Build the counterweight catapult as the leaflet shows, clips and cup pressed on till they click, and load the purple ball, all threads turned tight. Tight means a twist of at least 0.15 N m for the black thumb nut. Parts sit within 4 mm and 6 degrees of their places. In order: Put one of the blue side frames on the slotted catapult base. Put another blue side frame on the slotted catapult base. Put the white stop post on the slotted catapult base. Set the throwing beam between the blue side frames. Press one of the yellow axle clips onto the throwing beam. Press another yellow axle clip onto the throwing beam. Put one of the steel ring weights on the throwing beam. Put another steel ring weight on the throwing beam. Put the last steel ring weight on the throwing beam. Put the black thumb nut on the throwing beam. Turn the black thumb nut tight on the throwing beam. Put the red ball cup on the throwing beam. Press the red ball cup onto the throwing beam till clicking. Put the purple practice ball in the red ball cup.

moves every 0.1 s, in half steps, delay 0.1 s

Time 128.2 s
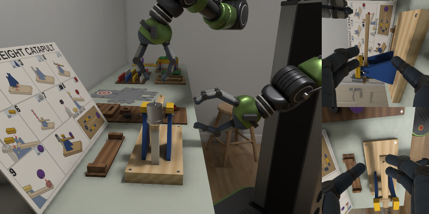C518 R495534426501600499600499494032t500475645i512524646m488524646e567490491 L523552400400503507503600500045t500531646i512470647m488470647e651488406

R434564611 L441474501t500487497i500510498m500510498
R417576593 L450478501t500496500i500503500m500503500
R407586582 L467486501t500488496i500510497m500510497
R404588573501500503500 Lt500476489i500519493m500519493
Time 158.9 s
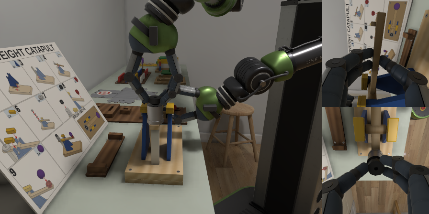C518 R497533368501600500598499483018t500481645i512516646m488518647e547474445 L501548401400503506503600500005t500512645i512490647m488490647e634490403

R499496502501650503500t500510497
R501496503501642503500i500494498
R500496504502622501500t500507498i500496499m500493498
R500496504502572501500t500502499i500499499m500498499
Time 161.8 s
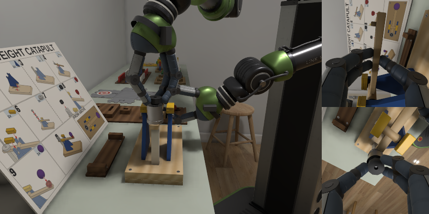C518 R497533368501600501591499542018t500481645i512516647m488518647e549478452 L501548401400504507504600500005t500512645i512490647m488490647e634490403

R501498503499652502500
R501498503501652503500i500493497m500492497
R501496503501652503500
R498496504501646503500t500510497
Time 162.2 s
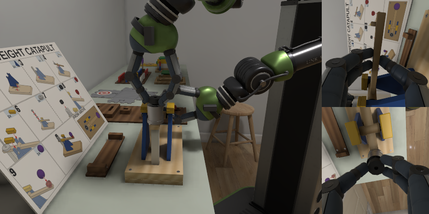C518 R497533368501600500593499463018t500481645i512516646m488517646e545470439 L501547401400503506503600500005t500512645i512490647m488490647e634490403

R500496504502636501500t500511496i500492497m500491497
R500496504502598501500t500506498i500496499m500495499
R500496504502544501500t500499500i500499500m500500501
R501496503502478501500t500498500i500501500m500501500
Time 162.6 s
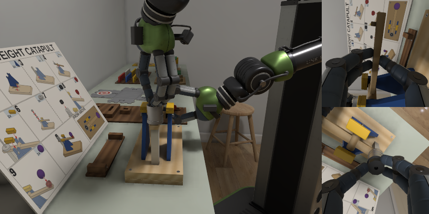C518 R497533368500600500549500413019t500481645i512516647m488518647e540461430 L501548401400504506504600500005t500512645i512490647m488490647e634490403

R501498503500420500500t500497500i500503500m500502500
R501498503500380500500t500497500i500504500m500504500
R499498502500358500500m500503500
R499498502500350500500i500503500
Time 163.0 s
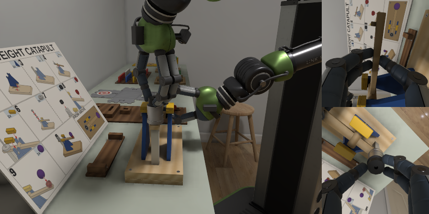C518 R497533368501600500578499438026t500478645i512520647m488521647e545469438 L501547401400503507503600500005t500512645i512490647m488490647e634490403

R499498502499350502500
R499498502499350502500
R499498502498350504500
R499498502498354504500t500505500i500494500m500494500
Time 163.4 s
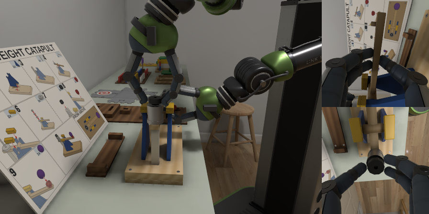C518 R497533368502600501599498514028t500477645i512522647m488522647e549478450 L501548401400503507503600500005t500512645i512490647m488490647e634490403

R500498500497364503500
R498496499497402503500t500505500i500494500m500494500
R498496499497456501500t500499500i500494500m500499499
R499498502499522502500t500503499i500497499m500496499
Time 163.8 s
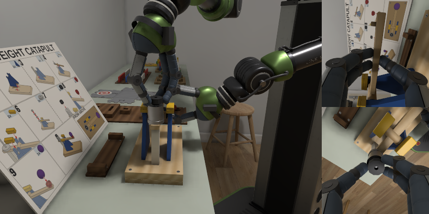C518 R497533367500600500568500573021t500480646i512518647m488518648e549481457 L501548401400503506503600500005t500512645i512490647m488490647e634490403

R501498503500580500500t500508497i500494497m500493497
R501498503500620500500t500511496i500493497m500491497
R501498503500640500500t500509497i500495498m500492497
R499496502499650502500t500509497i500495498m500491497
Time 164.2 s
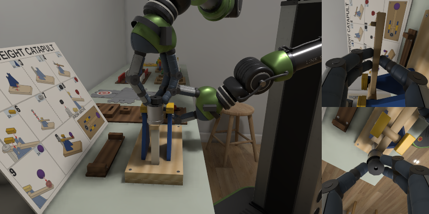C518 R497533368501600501591499542019t500481645i512516646m488518647e549479452 L501548401400504506504600500005t500512645i512490647m488490647e634490403

R499496502501652503500t500510497i500494498m500490497
R499496502501652503500
R499496502501652503500
R501496503503646503500
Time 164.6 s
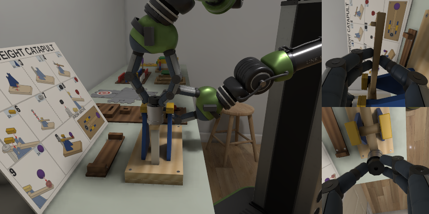C518 R497533368501600499593499463018t500481645i512516646m488518647e545470440 L501547401400503506503600500005t500512645i512490647m488490647e634490403

R500496504504636502500
R500496504504600502500t500505498i500497499m500495498
R500496504502544501500t500501500i500500501m500500501
R501496503501480498500t500499500i500502500m500502500
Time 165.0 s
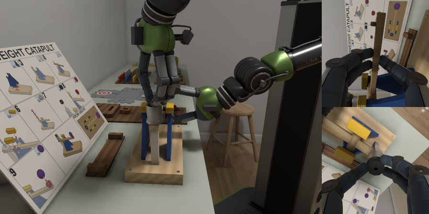C518 R497533368500600500549500413019t500481645i512516646m488518647e540461430 L501548401400503506503600500005t500512645i512490647m488490647e634490403

R501498503499420497500t500497500i500503500m500503500
R501498503501380498500t500496499i500504499m500504499
R501498503500358500500t500497500m500503500
R501498503499352502500t500499500
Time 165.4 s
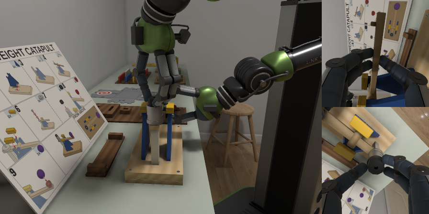C518 R497533368501600500578499438026t500477645i512520647m488521647e545469438 L501548401400503507503600500005t500512645i512490647m488490647e634490403

R499498502499350502500i500502500m500501500
R499498502499350502500
R499498502499348502500
R499498502499354502500t500504500i500496500m500494499
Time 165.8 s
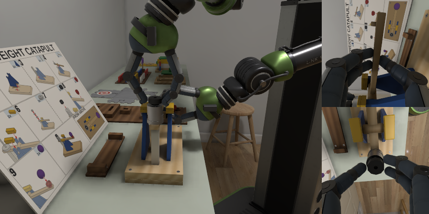C518 R497533368502600501599498514028t500477645i512522646m488523647e549478450 L501548401400503507503600500005t500512645i512490647m488490647e634490403

R500498500497364503500
R498496499497402503500t500504500i500496500
R498496499497456503500t500499500i500496500m500495500
R499498502497522501500t500501500i500499500m500499500
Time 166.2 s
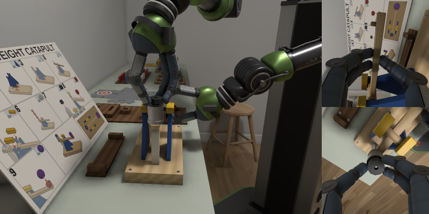C518 R497533367500600501568499573022t500480645i512519647m488518646e549481457 L501548401400503506503600500005t500512645i512490647m488490647e634490403

R500498504500580500500t500506498i500495498m500498499
R501500503500620500500t500510497i500493498m500495498
R501498503500642500500t500511496i500493497m500493497
R498498504501650503500i500492498m500492498
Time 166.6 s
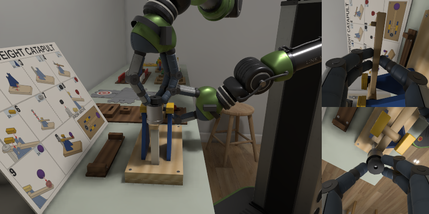C518 R497533368501600500591499542019t500481645i512517646m488516646e549478452 L501548401400504507504600500005t500512645i512490647m488490647e634490403

R498498504501652503500
R500498504501652503500m500493498
R500498504501652503500i500492497
R500496504501646503500
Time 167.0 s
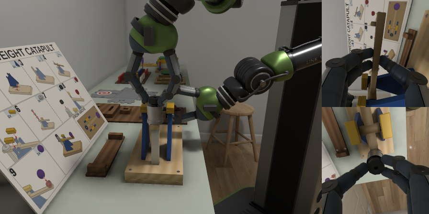C518 R497533368501600500593499463019t500481645i512517646m488516646e545470440 L501548401400503507503600500005t500512645i512490647m488490647e634490403

R500496504502636501500
R500496504504598502500t500505499i500496499m500496499
R500496504502544501500t500499500i500500501m500500501
R501498503502478501500t500498500i500501500m500501500
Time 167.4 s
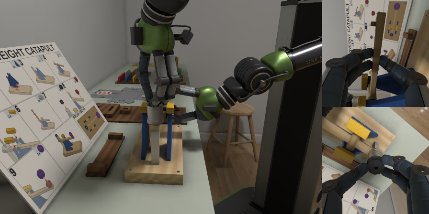C518 R497533368500600500549500413019t500481645i512518646m488516646e540461430 L501548401400503506503600500005t500512645i512490647m488490647e634490403

R501498503500420500500t500497500i500502500m500503500
R501500503500380500500i500502499
R501498503500358500500t500499500
R499496502499350502500t500501500
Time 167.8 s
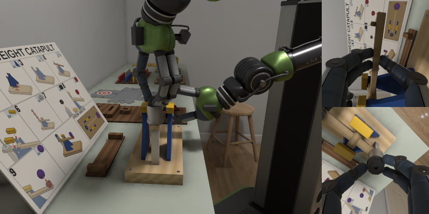C518 R497533368501600500578499438025t500478645i512520646m488519647e545469438 L501547401400503507503600500005t500512645i512490647m488490647e634490403

R499496502499350502500t500501500i500502500m500502500
R499498502499350502500
R499498502499350502500
R500498500499354502500t500504501i500496501m500495500
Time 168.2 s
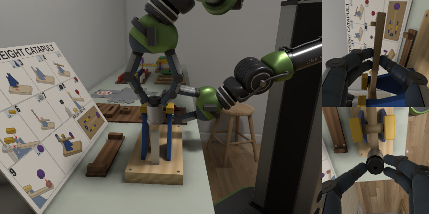C518 R497533368502600501599498514026t500478645i512522646m488521647e549478450 L501548401400503507503600500005t500512645i512490647m488490647e634490403

R500496500497364503500
R498496499497394503500t500499500i500495500m500495500
R497498501497434503500i500494500m500500499
R499498502497468501500i500494499
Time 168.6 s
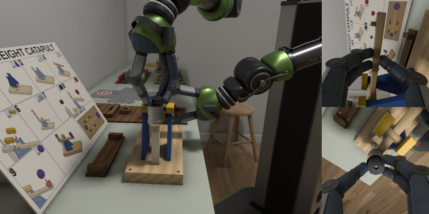C518 R497533367500600501567499574021t500479646i512518647m488517647e549481457 L501547401400503506503600500005t500512645i512490647m488490647e634490403

Rt500505499i500497499m500497499
Rt500509498i500496498m500494499
Ri500496498
R502498501500502500500t500509497i500493497m500493498 Lt500489495i500510496m500512494
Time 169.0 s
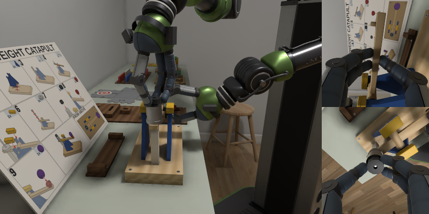C518 R497533367500600500560500580019t500480645i512517647m488516646e549481458 L501547401400504507504600500005t500512645i512490647m488490647e634490403

R502498501500516500500t500510497i500491497m500491497 Lt500487495i500511496m500514494
R501498503500536500500 Li500512495
R501498503500572500500i500491497m500491497 Lt500487494
R501498503500608500500
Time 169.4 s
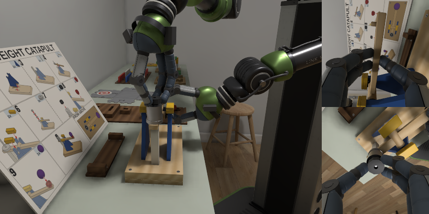C518 R497533367500600500568500573018t500481645i512516647m488516646e549481457 L501548401400504507503600500005t500512645i512490647m488490646e634490403

R501500503502634501500
R499500502501646503500
R498498504501650503500
R498498504501652503500
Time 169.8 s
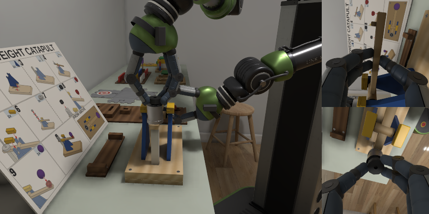C518 R497533368501600500599499513018t500481645i512516647m488515646e548476448 L501547401400503507503600500005t500512645i512490646m488490646e634490403

R500498504501652503500
R500498504501650503500
R500498504501642503500
R500498504502622501500t500508497i500494498m500494498
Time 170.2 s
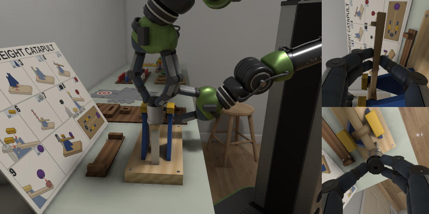C518 R497533368501600499577499437018t500481645i512516647m488515646e543466435 L501547401400503507503600500005t500512645i512490647m488490646e634490403

R500496504502572501500t500503499i500498499m500498499
R500498504502514501500t500499500i500501500m500501500
R501498503500446500500t500498500i500502500m500502500
R502498501500398500500t500496500i500503500m500503500
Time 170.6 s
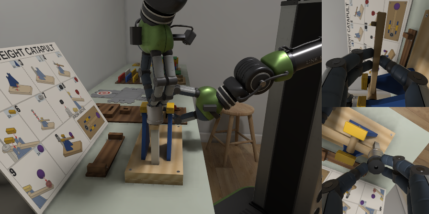C518 R497533368500600500549500413020t500480645i512518647m488517647e541462431 L501548401400503507503600500005t500512645i512490646m488490646e634490403

R502498501500366500500t500496500i500503500m500503500
R501498503500354500500m500503500
R499498502499350502500t500499500i500502500m500503500
R499498502499350502500
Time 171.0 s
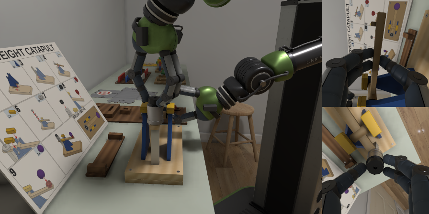C518 R497533368501600500593499464028t500476645i512521647m488520647e547473443 L501547401400503507503600500005t500512645i512490646m488490646e634490403

R499498502499348502500
R499496502499350502500t500504500i500495500m500496500
R499496502498360504500t500505500i500494500m500495500
R497496501497378503500i500494500m500495500
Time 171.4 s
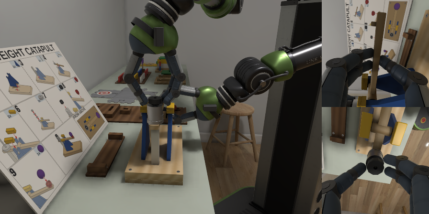C518 R497533368502600501590498544025t500478645i512520647m488520647e549479454 L501547401400503507503600500005t500512645i512490647m488490646e634490403

R498498499497430503500t500505500i500494500m500495500
R498498499497486501500t500501500i500498500m500499500
R501498503500554500500t500506497i500494497m500495498
R501500503500602500500t500512495i500490495m500490496
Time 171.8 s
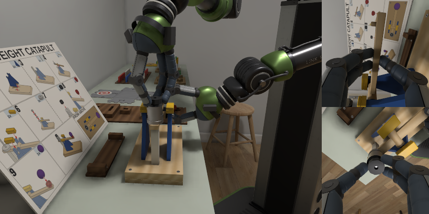C518 R497533367500600500569500573021t500480646i512517648m488518647e549481456 L501547401400503506503600500005t500512645i512490647m488490646e634490403

R501500503500632500500t500515494i500488495m500487495
R499498502499646502500i500490496
R499498502501650503500
R499496502501652503500
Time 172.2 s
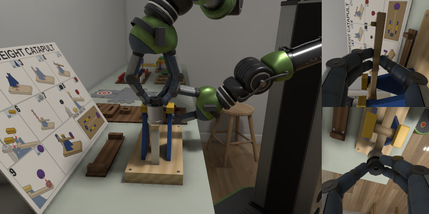C518 R497533368502600500599498514018t500482645i512515646m488517646e548476448 L501547401400503506503600500005t500512645i512490647m488490646e634490403

R499496502503652503500
R501496503503652503500
R501496503504642502500
R500496504504624502500t500510497i500493498m500491497
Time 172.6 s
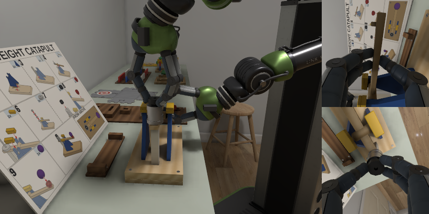C518 R497533368501600499578499437018t500481645i512515646m488517646e543466435 L501547401400503506503600500005t500512645i512490647m488490646e634490403

R500496504502572501500t500504499i500498499m500497499
R500496504502514501500t500499500i500501500m500501500
R501498503501448498500t500498500i500502500m500502500
R501498503501398498500t500497500i500503500m500503500
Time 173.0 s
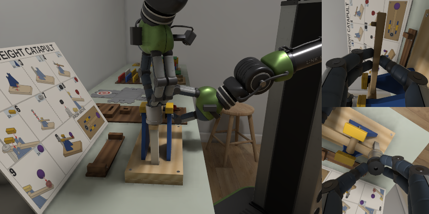C518 R497533368500600500550500413021t500480645i512516646m488519647e541462431 L501548401400503507503600500005t500512645i512490646m488490647e634490403

R501498503500368500500
R501498503500354500500
R499498502499350502500t500501500
R499498502499348502500i500502500m500501500
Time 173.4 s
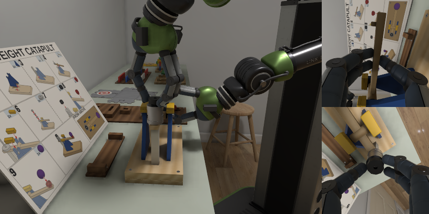C518 R497533367501600500593499464025t500477645i512519646m488521647e547473443 L501547401400503507503600500005t500512645i512490647m488490647e634490403

R498498504499348502500t500499500i500503500m500501500
R499498502499350502500t500503500i500496500m500496500
R499498502498360504500t500504500i500496500m500495500
R500498500497380503500i500496500m500495500
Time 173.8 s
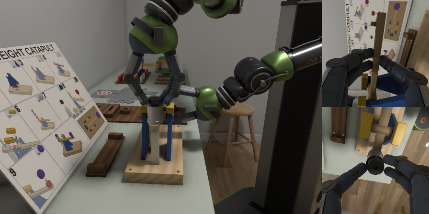C518 R497533368502600501590498544023t500479645i512519646m488520647e549479454 L501547401400503507503600500005t500512645i512490647m488490647e634490403

R500498500497430503500t500499500m500499500
R499498502497488501500t500505499i500496499m500496499
R499498502500554500500t500511496i500492497m500492497
R501498503500602500500t500515494i500488496m500489496
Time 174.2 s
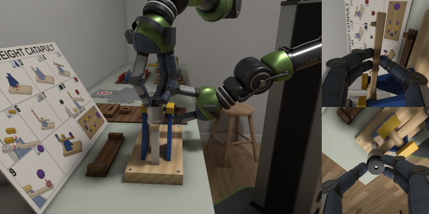C518 R497533367500600500569500573020t500480645i512517647m488518647e549481456 L501547401400503506503600500005t500512645i512490647m488490647e634490403

R501498503500632500500m500489496
R499498502499646502500t500514495m500488496
R499496502501650503500
R499496502501652503500
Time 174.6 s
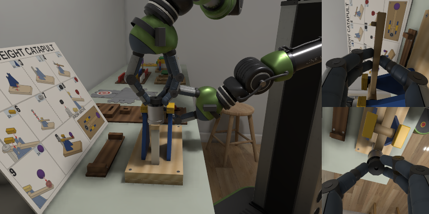C518 R497533368502600500599498513018t500482645i512516646m488518646e548476448 L501547401400503506503600500005t500512645i512490647m488490647e634490403

R499496502501652503500
R501496503501650503500
R501496503501642503500
R500496504504622502500t500510496i500492497m500491497
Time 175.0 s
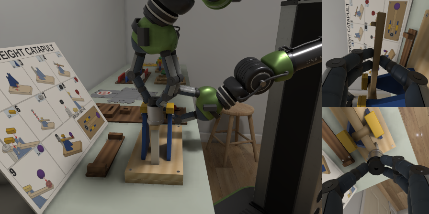C518 R497533368501600499577499437018t500482645i512516646m488518646e543466435 L501547401400503506503600500005t500512645i512490647m488490647e634490403

R500496504502572501500t500504499i500497499m500497499
R501496503502514501500t500499500i500501500m500501500
R501498503500448500500t500498500i500503500m500502500
R502498501501398498500t500497500i500504500m500503500
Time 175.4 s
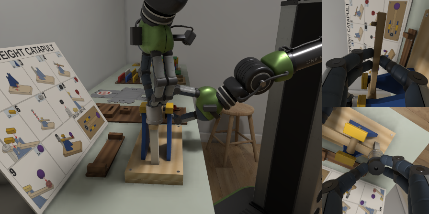C518 R497533368500600500550500413021t500480645i512517646m488519647e541462431 L501548401400503507503600500005t500512645i512490646m488490647e634490403

R500498500501366498500
R499498502500354500500
R499498502499350502500i500501500
R499498502499350502500i500502500m500501500
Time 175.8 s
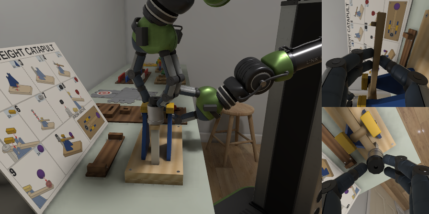C518 R497533367501600500593499464026t500478645i512520646m488522647e547473443 L501547401400503507503600500005t500512645i512490646m488490647e634490403

R499498502499348502500t500499500
R499498502499350502500t500503500i500496500m500495500
R501498503497360501500t500504500
R499496502497376503500m500495500
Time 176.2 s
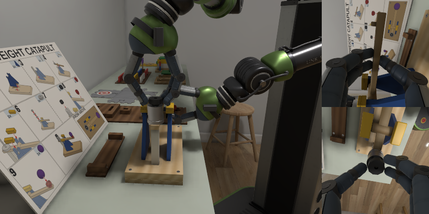C518 R497533367501600501590498544024t500479645i512520646m488520647e549479454 L501547401400503506503600500005t500512645i512490646m488490647e634490403

R500496500497414503500t500499500i500496500m500499499
Rt500502499i500499499m500498499
Rt500508497i500494498m500494498
Rt500511496i500492497m500492497
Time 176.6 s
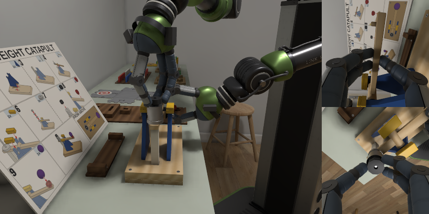C518 R497533367500600500561500579021t500480645i512519647m488517646e549481457 L501547401400503506503600500005t500512645i512490646m488490647e634490403

Rt500508498m500493498
Rt500508498i500491497m500493498
hold
Rt500509497i500490497m500492498
R501498503 L501500503
hold
Rt500510497m500492497
R501498503
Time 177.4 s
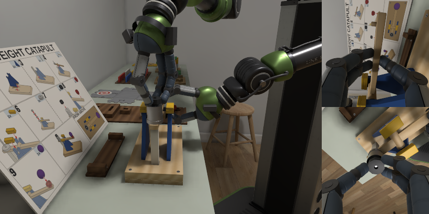C518 R497533367500600500560500580018t500482645i512518646m488516646e549481458 L501548401400503506503600500005t500512645i512490646m488490647e634490403

Rt500510496
Rt500511496i500490496m500491497
Ri500489496
hold
hold
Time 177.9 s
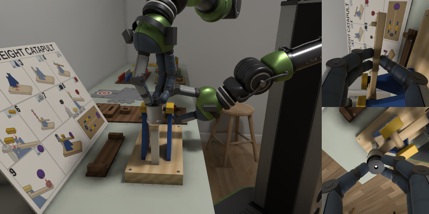C518 R497533367500600500560500580018t500482645i512518646m488516646e549481458 L501548401400503506503600500005t500512645i512490646m488490647e634490403

hold
Rt500512495m500490496
Ri500488496
R501498503500506500500
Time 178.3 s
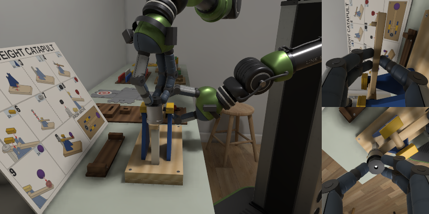C518 R497533367500600500560500580017t500482645i512518646m488516646e549481458 L501548401400503507503600500005t500512645i512490646m488490647e634490403

R499498502500520500500
R501498503500548500500
R501498503500588500500
R501498503500620500500
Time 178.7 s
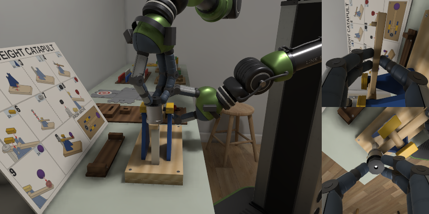C518 R497533368500600500571500571017t500482644i512517646m488515646e549480456 L501548401400503507503600500005t500512645i512490646m488490647e634490403

R501498503500640500500
R498498504499648502500
R498498504501652503500
R498498504501652503500
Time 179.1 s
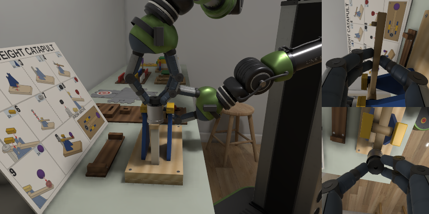C518 R497533368502600500600498505018t500481644i512517646m488515646e548475447 L501548401400503507503600500005t500512645i512490646m488490647e634490403

R501498503501652503500
R500496504501636503500
R501498503500468500500
hold
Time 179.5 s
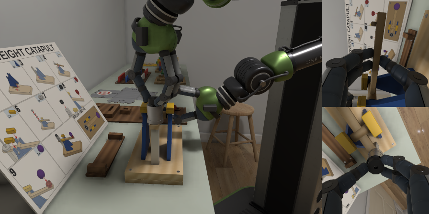C518 R497533368501600499575499434018t500481644i512517646m488515646e543467436 L501548401400503507503600500005t500512645i512490646m488490647e634490403

hold
hold
hold
hold
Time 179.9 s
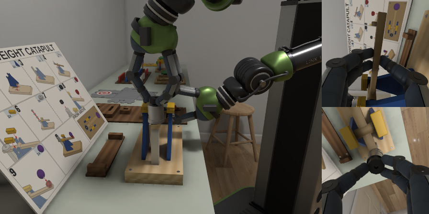C518 R497533368502600500594499467017t500482644i512518646m488514645e546472442 L501548402400503507503600500005t500512645i512491646m488490647e633490403

hold
hold
hold
hold
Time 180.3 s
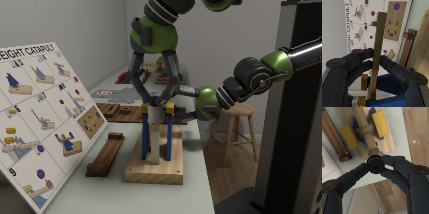C518 R497533368501600500595499468017t500482644i512518646m488514645e546472442 L501548401400504507503600500005t500512645i512491646m488490647e633490403

R498498504499510502500
R497498503500524504500t500518493i500482493m500488495 Lt500481491i500516493m500518491
R498498504500536504500t500519492i500481492m500486495 Lt500479490i500517492m500519490
R498498504501542503500m500486494
